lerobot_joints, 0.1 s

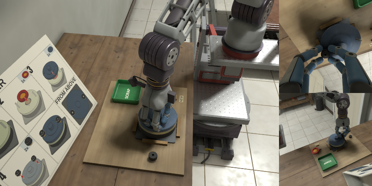R joints 31 39 88 0 54 170, 835 -319 92, 0 1 -100, -93 37 1, 13, tips 19 -15 146, 18 15 146, -18 14 147, -18 -14 146. Torso joints 351. Base. Camera 1399 -283 720, -73 -11 -67, -15 99 0
{"j1.pos": 31.1, "j2.pos": 38.9, "j3.pos": 87.8, "j4.pos": 0.5, "j5.pos": 53.6, "j6.pos": 170.3, "grip.pos": 11, "thumb_x.pos": 18.8, "thumb_y.pos": -14.5, "thumb_z.pos": 146.2, "index_x.pos": 18.4, "index_y.pos": 14.8, "index_z.pos": 146.5, "middle_x.pos": -18.4, "middle_y.pos": 14.1, "middle_z.pos": 146.6, "ring_x.pos": -18.4, "ring_y.pos": -14.2, "ring_z.pos": 146.3, "t1.pos": 351.1, "forward.pos": 0.0, "left.pos": 0.0, "turn_left.pos": 0.0}

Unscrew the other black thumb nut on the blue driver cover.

{"j1.pos": 31.1, "j2.pos": 38.9, "j3.pos": 87.9, "j4.pos": 0.4, "j5.pos": 53.6, "j6.pos": 170.1, "grip.pos": 10, "thumb_x.pos": 18.9, "thumb_y.pos": -13.1, "thumb_z.pos": 146.2, "index_x.pos": 18.4, "index_y.pos": 13.4, "index_z.pos": 146.5, "middle_x.pos": -18.4, "middle_y.pos": 12.7, "middle_z.pos": 146.7, "ring_x.pos": -18.4, "ring_y.pos": -12.8, "ring_z.pos": 146.4, "t1.pos": 351.1, "forward.pos": 0.0, "left.pos": 0.0, "turn_left.pos": 0.0}
